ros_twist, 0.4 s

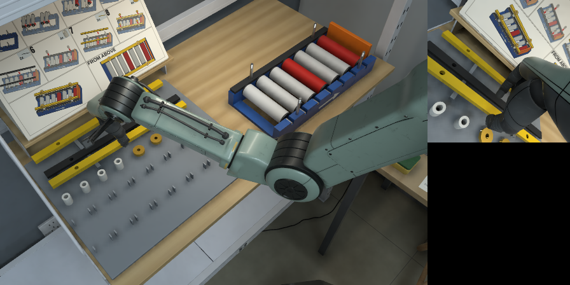R 460 545 67, 8 -10 -99, 84 55 1, 24, tips 19 25 149, 20 84 150, 8 52 90, -13 48 80. Base. Camera -195 378 855, 60 -7 -80, -12 -99 -1

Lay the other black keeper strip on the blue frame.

twist: {linear: {x: 0.040, y: 0.054, z: -0.008}, angular: {x: -0.10, y: -0.03, z: 0.00}}
gripper: {position: 0.003}
thumb: {thumb_x: 0.000, thumb_y: 0.033, thumb_z: 0.001}
index: {index_x: 0.003, index_y: -0.020, index_z: 0.001}
middle: {middle_x: 0.000, middle_y: 0.000, middle_z: 0.000}
ring: {ring_x: 0.000, ring_y: 0.000, ring_z: 0.000}
cmd_vel: {linear: {x: 0.000, y: 0.000}, angular: {z: 0.000}}
